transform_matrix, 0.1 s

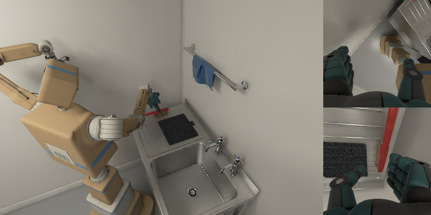R 699 -124 1037, 31 -16 -94, 65 75 9, 69, tips 0 -49 180, 43 46 183, 14 46 183, -14 46 183, -43 46 183. L 281 340 1447, 0 0 -100, 0 -100 0, 156, tips 0 97 180, 43 -93 183, 14 -93 183, -14 -93 183, -43 -93 183. Camera -364 -722 2098, 67 35 -66, 41 -91 -7
right matrix: -0.690 0.654 0.310 0.699 0.642 0.751 -0.157 -0.124 -0.335 0.091 -0.938 1.037; gripper: 0.069; thumb: 0.000 -0.049 0.180; index: 0.043 0.046 0.183; middle: 0.014 0.046 0.183; ring: -0.014 0.046 0.183; little: -0.043 0.046 0.183
left matrix: 1.000 -0.001 -0.001 0.281 -0.001 -1.000 0.002 0.340 -0.001 -0.002 -1.000 1.447; gripper: 0.156; thumb: 0.000 0.097 0.180; index: 0.043 -0.093 0.183; middle: 0.014 -0.093 0.183; ring: -0.014 -0.093 0.183; little: -0.043 -0.093 0.183

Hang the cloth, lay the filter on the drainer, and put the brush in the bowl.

right matrix: -0.627 0.708 0.326 0.707 0.701 0.695 -0.160 -0.119 -0.340 0.128 -0.932 1.037; gripper: 0.070
